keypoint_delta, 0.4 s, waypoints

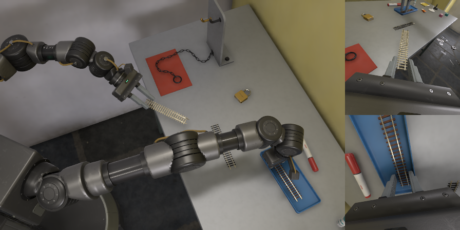R 284 1168 411, 2 100 4, -91 3 -42, 33. L -150 1116 628, 73 52 -44, -51 0 -86, 28. Camera 1185, -5 89 46, 100 6 0

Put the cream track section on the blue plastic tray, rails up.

R494469504489500497509499505 L500500500514500524485500476
